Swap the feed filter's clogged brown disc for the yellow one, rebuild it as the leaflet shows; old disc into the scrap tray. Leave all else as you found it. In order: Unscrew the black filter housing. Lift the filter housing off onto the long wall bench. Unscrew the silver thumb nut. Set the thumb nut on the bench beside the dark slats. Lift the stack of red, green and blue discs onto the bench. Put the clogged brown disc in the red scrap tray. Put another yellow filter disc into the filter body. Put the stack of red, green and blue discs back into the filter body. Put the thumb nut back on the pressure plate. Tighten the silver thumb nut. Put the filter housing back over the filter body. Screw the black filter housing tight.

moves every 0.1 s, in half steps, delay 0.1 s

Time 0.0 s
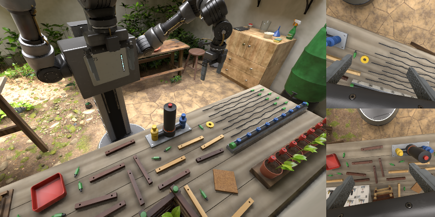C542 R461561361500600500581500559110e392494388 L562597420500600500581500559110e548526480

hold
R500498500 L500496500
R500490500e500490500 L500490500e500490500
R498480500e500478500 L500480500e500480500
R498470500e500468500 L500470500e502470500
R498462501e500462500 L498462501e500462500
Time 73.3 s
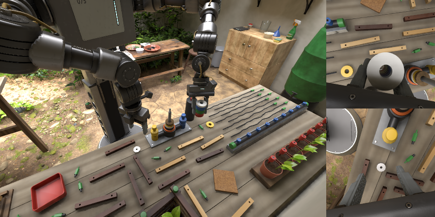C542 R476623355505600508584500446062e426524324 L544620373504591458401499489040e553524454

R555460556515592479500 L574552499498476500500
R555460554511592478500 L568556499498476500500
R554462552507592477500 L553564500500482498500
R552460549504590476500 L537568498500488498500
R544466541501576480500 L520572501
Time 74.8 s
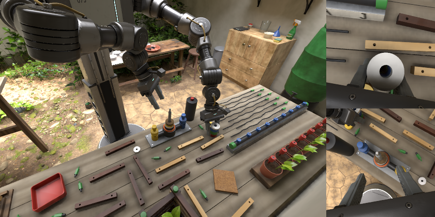C542 R497607377541591488472500404062e441524336 L566655373515591460406500465040e545552448

hold
L500500500
hold
hold
R504510499 L497490503
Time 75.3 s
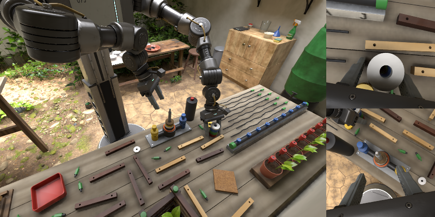C542 R497607377541591488472500404062e441524336 L566655373515590460406500465060e545552448

R513528497e504516507 L495474511
R522550493 L493454521e531454524
R531568491 L490436526
R531570491 L488426532
R529564490 L488424532
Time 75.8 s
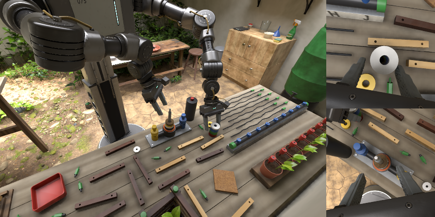C542 R502617376540591488472500404062e442532337 L565646377515590460406500465060e551544453

R522552493 L489436528
R517540496 L491454521
R514532495 L493474511
R514528495500500500494 L499490504
R509520496
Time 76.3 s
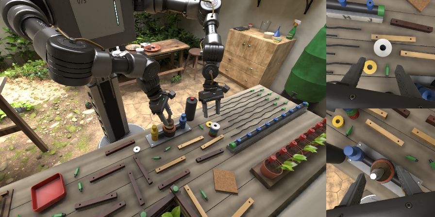C542 R508631374540591488472500404062e443542340 L562631383515590460406500465060e556533462

L500500500
R500502502500500498494
R498500501
R498500500500500500494
hold
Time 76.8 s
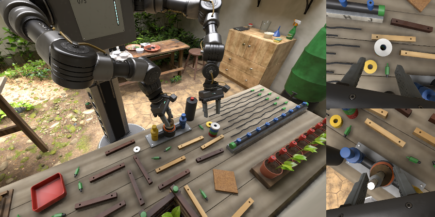C542 R509633374541591488472500404050e443544340 L562631383515591460406500465060e556532462

R500500500500500500494
hold
R500500500500500500494
hold
hold
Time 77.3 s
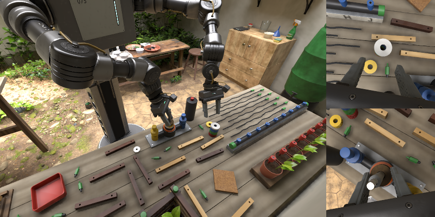C542 R509633374541591488472500404040e443544340 L562631383515591460406500465060e556532462

hold
R500488500 L503500505500510500500
R500472500 L507500514500524500500
R500454500 L516500526500544500500
R500440500 L524500538500562500500e514498544
R500434500 L528500546500572500500e512498536
